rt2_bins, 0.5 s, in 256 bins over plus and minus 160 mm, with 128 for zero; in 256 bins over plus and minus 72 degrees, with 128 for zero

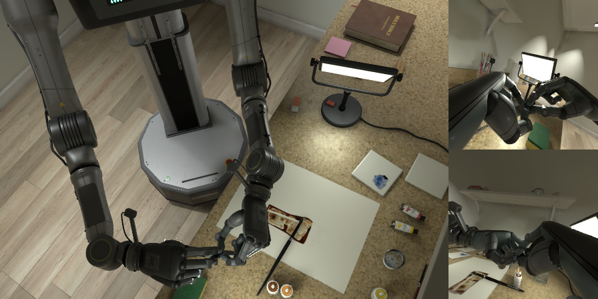R 797 28 1056, 5 82 -56, 52 46 72, 0, tips 17 52 146, 29 70 150, 6 59 145, -12 51 66, -26 49 60. L 806 47 1041, 37 -80 -47, -91 -21 -35, 5, tips 22 -39 128, 22 -70 130, 8 -53 75, -12 -51 66, -26 -50 60. Camera 1012 84 1936, -48 4 -88, 23 97 -9

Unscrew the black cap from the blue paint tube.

0 128 128 128 128 125 130 255 128 128 128 128 128 128 128 128 128 128 128 128 128 128 128 128 128 128 128 128 128 255 128 128 128 128 128 128 128 128 128 128 128 128 128 128 128
